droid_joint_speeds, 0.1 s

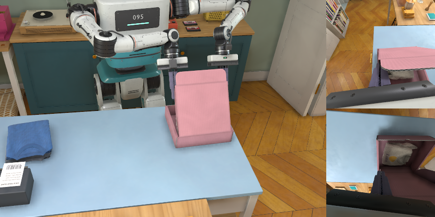R joints 92 -6 -96 101 -119 97 122, 424 87 939, 53 -6 -84, 24 97 8, 2. L joints 118 81 -125 132 65 -58 55, 458 309 941, 53 -9 -84, -7 -100 7, 3. Torso joints 356. Base. Camera 1492 -381 1788, -73 29 -62, 33 94 4

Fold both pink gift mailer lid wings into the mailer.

[-0.04, -0.09, -0.18, 0.12, -0.23, 0.06, 0.27, 0.97, -0.16, 0.15, -0.08, 0.13, -0.50, 0.23, 0.23, 0.96, 0.000, 0.000, 0.000, 0.00]
